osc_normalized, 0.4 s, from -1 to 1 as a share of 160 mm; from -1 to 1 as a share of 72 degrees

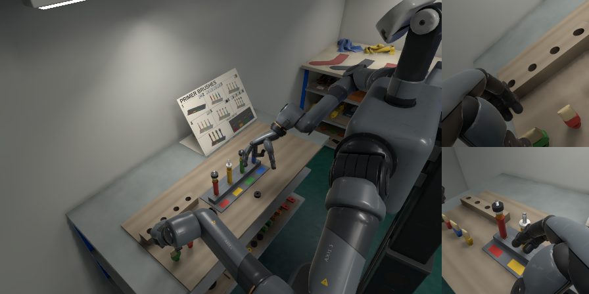R 407 19 158, -27 56 -78, 95 29 -12, 91, tips 17 -8 123, 28 97 125, 6 101 125, -13 40 67. L 488 424 94, 1 -1 -100, -100 10 -1, 34, tips 17 -22 123, 26 -72 125, 6 -72 124, -13 -41 66. Camera 38 711 875, 48 -61 -63, -81 -58 -6

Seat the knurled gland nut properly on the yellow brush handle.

[-0.027, 0.034, -0.093, -0.067, -0.053, 0.033, -0.20, 0.001, 0.075, 0.000, -0.008, -0.071, 0.001, 0.000, -0.091, 0.000, 0.000, 0.000, 0.000, 0.000, 0.000, 0.000, 0.000, 0.000, 0.000, 0.31, 0.000, 0.000, 0.000, 0.000, 0.000, 0.000, 0.000, 0.000, 0.000, 0.000, 0.000, 0.000]
